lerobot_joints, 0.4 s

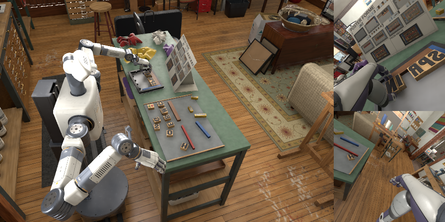R joints 89 94 -58 129 -92 84 -144, 403 -381 269, 0 0 -100, 100 0 0, 96, tips 15 -12 123, 21 106 124, 4 106 125, -13 107 122, -28 104 102. L joints 78 108 -101 92 91 -22 4, 399 680 35, 15 2 -99, -94 -31 -15, 37, tips 14 -21 124, 23 -73 126, 6 -73 125, -10 -43 56, -22 -42 51. Torso joints 658. Base. Camera 403 -1016 1249, 7 71 -70, 100 -7 3
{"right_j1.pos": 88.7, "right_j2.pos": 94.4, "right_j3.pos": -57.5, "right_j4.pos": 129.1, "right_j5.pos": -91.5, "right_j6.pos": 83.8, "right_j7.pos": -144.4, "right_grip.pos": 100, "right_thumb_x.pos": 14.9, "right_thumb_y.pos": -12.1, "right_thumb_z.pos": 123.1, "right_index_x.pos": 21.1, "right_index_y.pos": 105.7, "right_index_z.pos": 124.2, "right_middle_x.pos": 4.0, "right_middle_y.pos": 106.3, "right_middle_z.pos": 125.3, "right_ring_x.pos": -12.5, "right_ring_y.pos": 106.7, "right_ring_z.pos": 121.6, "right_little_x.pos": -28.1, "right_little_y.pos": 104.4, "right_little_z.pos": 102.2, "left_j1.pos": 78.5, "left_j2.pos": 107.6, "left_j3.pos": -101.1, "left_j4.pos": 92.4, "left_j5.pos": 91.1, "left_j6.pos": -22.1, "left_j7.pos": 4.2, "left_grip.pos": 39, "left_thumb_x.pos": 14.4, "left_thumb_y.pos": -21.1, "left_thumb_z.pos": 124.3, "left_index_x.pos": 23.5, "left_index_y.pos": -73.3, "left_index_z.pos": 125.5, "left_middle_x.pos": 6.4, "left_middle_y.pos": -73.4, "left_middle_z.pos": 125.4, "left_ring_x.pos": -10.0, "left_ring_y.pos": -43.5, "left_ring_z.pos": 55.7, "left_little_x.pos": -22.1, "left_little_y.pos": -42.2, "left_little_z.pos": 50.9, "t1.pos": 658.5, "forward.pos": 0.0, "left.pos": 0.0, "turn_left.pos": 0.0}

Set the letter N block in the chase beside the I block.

{"right_j1.pos": 88.7, "right_j2.pos": 94.3, "right_j3.pos": -57.5, "right_j4.pos": 129.1, "right_j5.pos": -91.6, "right_j6.pos": 83.8, "right_j7.pos": -144.3, "right_grip.pos": 100, "right_thumb_x.pos": 14.9, "right_thumb_y.pos": -12.0, "right_thumb_z.pos": 123.1, "right_index_x.pos": 21.1, "right_index_y.pos": 105.6, "right_index_z.pos": 124.3, "right_middle_x.pos": 3.9, "right_middle_y.pos": 106.3, "right_middle_z.pos": 125.3, "right_ring_x.pos": -12.6, "right_ring_y.pos": 106.7, "right_ring_z.pos": 121.6, "right_little_x.pos": -28.1, "right_little_y.pos": 104.4, "right_little_z.pos": 102.2, "left_j1.pos": 76.7, "left_j2.pos": 106.9, "left_j3.pos": -100.0, "left_j4.pos": 96.2, "left_j5.pos": 81.1, "left_j6.pos": -21.7, "left_j7.pos": 15.6, "left_grip.pos": 24, "left_thumb_x.pos": 15.5, "left_thumb_y.pos": -38.0, "left_thumb_z.pos": 120.4, "left_index_x.pos": 22.7, "left_index_y.pos": -65.7, "left_index_z.pos": 124.2, "left_middle_x.pos": 6.1, "left_middle_y.pos": -64.7, "left_middle_z.pos": 123.1, "left_ring_x.pos": -10.1, "left_ring_y.pos": -43.7, "left_ring_z.pos": 55.5, "left_little_x.pos": -21.5, "left_little_y.pos": -41.7, "left_little_z.pos": 51.0, "t1.pos": 658.5, "forward.pos": 0.0, "left.pos": 0.0, "turn_left.pos": 0.0}
